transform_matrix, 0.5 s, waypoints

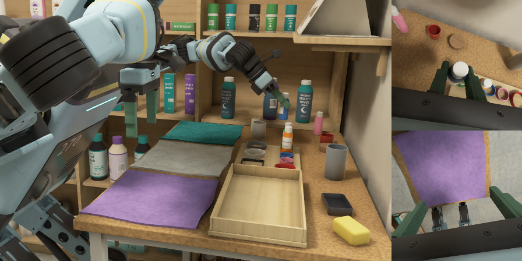R 340 -134 181, 0 0 -100, 0 -100 0, 110. L 640 336 149, 71 8 -70, 12 -99 1, 28. Base. Camera 620 -892 397, -20 94 -27, 98 22 2
right matrix: 1.000 0.000 0.000 0.340 0.000 -1.000 0.000 -0.134 0.000 0.000 -1.000 0.181; gripper: 0.110
left matrix: 0.698 0.120 0.706 0.640 0.093 -0.993 0.077 0.336 0.710 0.012 -0.704 0.149; gripper: 0.028
base: 0.000 0.000 0.000

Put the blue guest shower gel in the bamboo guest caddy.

right matrix: 1.000 0.000 0.000 0.340 0.000 -1.000 0.001 -0.134 0.000 -0.001 -1.000 0.181
left matrix: 0.709 0.015 0.705 0.645 0.017 -1.000 0.004 0.228 0.705 0.009 -0.709 0.142; gripper: 0.023
